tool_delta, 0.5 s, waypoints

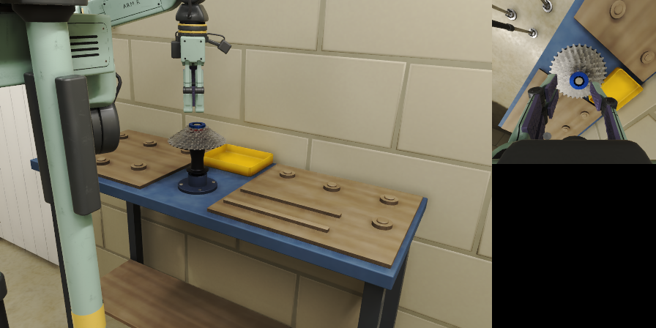R -115 204 956, 0 100 0, -13 0 99, 52. Base. Camera 424, 1 35 94, 100 -3 0

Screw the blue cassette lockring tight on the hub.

R542443483500500500500 B500500500
